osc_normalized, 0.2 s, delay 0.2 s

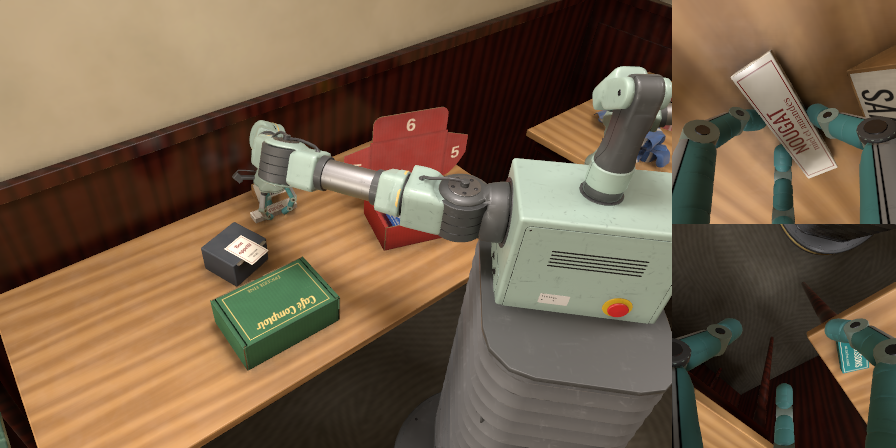R 401 -138 929, 0 0 -100, 32 95 0, 83, tips 0 -50 147, 42 24 146, -42 25 147. L 379 675 796, 0 0 -100, 75 66 0, 39, tips 0 32 147, 20 -14 146, -22 -14 145. Base. Camera -744 314 1796, 73 12 -67, 17 -99 0

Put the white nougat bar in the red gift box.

[0.000, 0.000, 0.000, 0.000, 0.000, 0.000, -0.17, 0.000, 0.000, 0.000, 0.000, 0.000, 0.000, 0.000, 0.000, 0.000, -0.002, 0.000, 0.218, 0.000, 0.000, 0.000, 0.66, 0.000, 0.000, 0.000, 0.000, 0.000, 0.000, 0.000, 0.000, 0.000, 0.000, 0.000, 0.000]
